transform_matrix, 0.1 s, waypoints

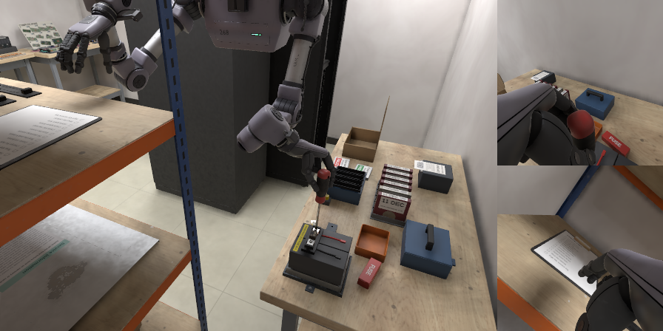R 536 -223 543, 26 -1 -97, 96 5 26, 96, tips 15 -12 123, 26 105 124, 5 106 125, -16 106 122, -40 102 103. L 434 390 276, 29 40 -87, 77 -64 -4, 24, tips 16 -26 124, 22 -66 125, 5 -65 125, -12 -43 56, -28 -41 51. Base. Camera 1145 476 755, -79 -33 -52, -39 92 0
right matrix: -0.049 0.965 0.258 0.536 0.998 0.054 -0.015 -0.223 -0.028 0.257 -0.966 0.543; gripper: 0.096; thumb: 0.015 -0.012 0.123; index: 0.026 0.105 0.124; middle: 0.005 0.106 0.125; ring: -0.016 0.106 0.122; little: -0.040 0.102 0.103
left matrix: 0.572 0.767 0.290 0.434 0.657 -0.640 0.398 0.390 0.491 -0.037 -0.870 0.276; gripper: 0.024; thumb: 0.016 -0.026 0.124; index: 0.022 -0.066 0.125; middle: 0.005 -0.065 0.125; ring: -0.012 -0.043 0.056; little: -0.028 -0.041 0.051
base: 0.000 0.000 0.000

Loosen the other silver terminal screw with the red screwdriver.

right matrix: -0.047 0.967 0.251 0.536 0.999 0.052 -0.013 -0.224 -0.025 0.250 -0.968 0.543
left matrix: 0.574 0.767 0.287 0.433 0.658 -0.640 0.396 0.390 0.488 -0.038 -0.872 0.277; gripper: 0.010; thumb: 0.020 -0.063 0.108; index: 0.021 -0.046 0.118; middle: 0.005 -0.046 0.117; little: -0.027 -0.040 0.051
base: 0.000 -0.001 0.000
